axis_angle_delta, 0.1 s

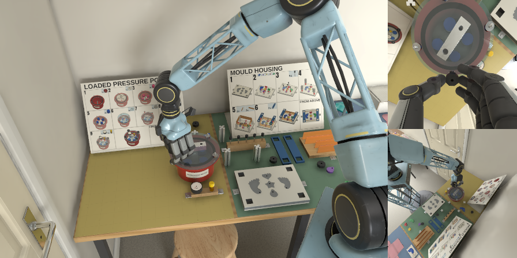R 684 -144 153, -1 -1 -100, -95 31 0, 26, tips 0 -26 176, 30 19 178, 0 23 179, -30 20 178. Camera 137 536 974, 43 -64 -64, -85 -53 -4

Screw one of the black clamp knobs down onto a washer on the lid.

position: 0.0 0.0 -0.9; gripper: 1.1; thumb: 0.0 0.2 -0.1; index: 0.0 0.1 0.0; middle: 0.0 -0.5 -0.1; ring: 0.0 0.0 0.0
